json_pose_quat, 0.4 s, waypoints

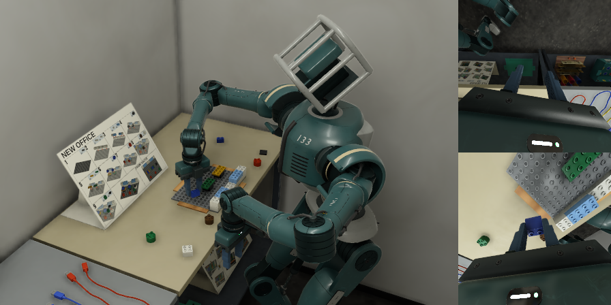R 383 -214 91, 0 0 -100, -97 -25 0, 31. L 366 161 107, 0 0 -100, 81 58 0, 46. Base. Camera 707 1143 1103, -27 -81 -52, -95 31 1
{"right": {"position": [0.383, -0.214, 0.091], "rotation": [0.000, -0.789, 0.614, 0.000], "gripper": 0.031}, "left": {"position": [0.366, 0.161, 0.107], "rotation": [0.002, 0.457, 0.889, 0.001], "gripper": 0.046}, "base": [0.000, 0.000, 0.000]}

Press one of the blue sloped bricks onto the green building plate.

{"right": {"position": [0.334, -0.281, 0.085], "rotation": [0.000, -0.889, 0.459, 0.000], "gripper": 0.001}}
